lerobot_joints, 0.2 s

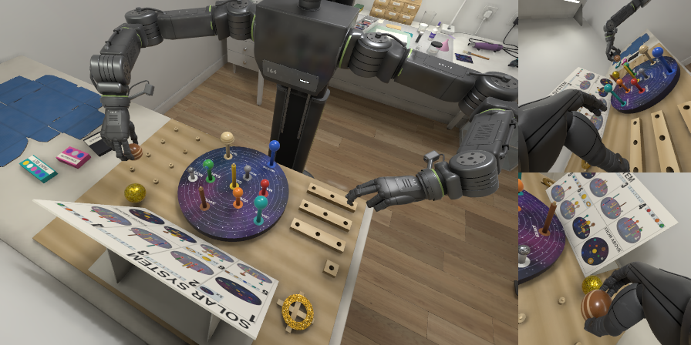R joints 78 61 -75 96 82 -58 5, 577 -267 976, 0 0 -100, 87 50 0, 41, tips 14 10 105, 17 63 105, 3 63 105, -8 34 55, -18 33 50. L joints 88 88 -90 102 139 -56 -67, 456 336 1011, 14 -29 -95, -42 85 -33, 74, tips 13 4 104, 20 -82 105, 5 -83 105, -9 -34 56, -18 -33 49. Torso joints 700. Base. Camera 847 221 1488, -57 -23 -79, -45 89 6
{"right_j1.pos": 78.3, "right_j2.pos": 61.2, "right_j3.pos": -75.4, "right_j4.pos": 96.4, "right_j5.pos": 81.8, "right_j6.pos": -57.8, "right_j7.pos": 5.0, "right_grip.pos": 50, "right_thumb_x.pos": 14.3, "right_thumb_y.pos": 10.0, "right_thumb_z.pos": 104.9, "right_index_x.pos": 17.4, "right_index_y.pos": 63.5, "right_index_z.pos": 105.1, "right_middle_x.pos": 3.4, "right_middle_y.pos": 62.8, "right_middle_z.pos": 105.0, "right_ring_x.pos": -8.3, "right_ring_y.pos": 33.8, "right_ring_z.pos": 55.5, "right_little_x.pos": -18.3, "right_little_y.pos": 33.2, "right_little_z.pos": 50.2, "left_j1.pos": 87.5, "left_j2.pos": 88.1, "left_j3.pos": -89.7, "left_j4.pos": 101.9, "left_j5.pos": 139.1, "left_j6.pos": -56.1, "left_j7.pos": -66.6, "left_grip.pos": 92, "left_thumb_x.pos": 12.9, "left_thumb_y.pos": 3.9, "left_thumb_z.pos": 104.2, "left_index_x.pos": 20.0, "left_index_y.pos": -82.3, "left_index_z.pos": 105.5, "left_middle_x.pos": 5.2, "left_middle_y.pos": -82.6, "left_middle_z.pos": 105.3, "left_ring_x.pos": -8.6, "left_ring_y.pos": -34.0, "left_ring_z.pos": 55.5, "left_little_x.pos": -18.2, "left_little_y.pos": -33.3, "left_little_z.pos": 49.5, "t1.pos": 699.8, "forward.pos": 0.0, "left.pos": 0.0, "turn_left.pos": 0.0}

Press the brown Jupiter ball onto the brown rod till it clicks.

{"right_j1.pos": 81.1, "right_j2.pos": 54.2, "right_j3.pos": -76.7, "right_j4.pos": 98.8, "right_j5.pos": 77.3, "right_j6.pos": -60.6, "right_j7.pos": 14.0, "right_grip.pos": 32, "right_thumb_x.pos": 14.5, "right_thumb_y.pos": 15.5, "right_thumb_z.pos": 104.6, "right_index_x.pos": 17.0, "right_index_y.pos": 59.5, "right_index_z.pos": 104.6, "right_middle_x.pos": 3.5, "right_middle_y.pos": 61.1, "right_middle_z.pos": 104.5, "right_ring_x.pos": -8.3, "right_ring_y.pos": 33.8, "right_ring_z.pos": 55.5, "right_little_x.pos": -18.0, "right_little_y.pos": 33.2, "right_little_z.pos": 49.4, "left_j1.pos": 87.4, "left_j2.pos": 88.2, "left_j3.pos": -89.8, "left_j4.pos": 102.0, "left_j5.pos": 139.2, "left_j6.pos": -56.0, "left_j7.pos": -66.9, "left_grip.pos": 92, "left_thumb_x.pos": 12.9, "left_thumb_y.pos": 4.0, "left_thumb_z.pos": 104.2, "left_index_x.pos": 20.5, "left_index_y.pos": -82.5, "left_index_z.pos": 105.6, "left_middle_x.pos": 5.1, "left_middle_y.pos": -83.5, "left_middle_z.pos": 105.2, "left_ring_x.pos": -8.7, "left_ring_y.pos": -34.1, "left_ring_z.pos": 54.7, "left_little_x.pos": -18.0, "left_little_y.pos": -33.3, "left_little_z.pos": 49.5, "t1.pos": 701.2, "forward.pos": 0.2, "left.pos": 0.0, "turn_left.pos": 0.0}
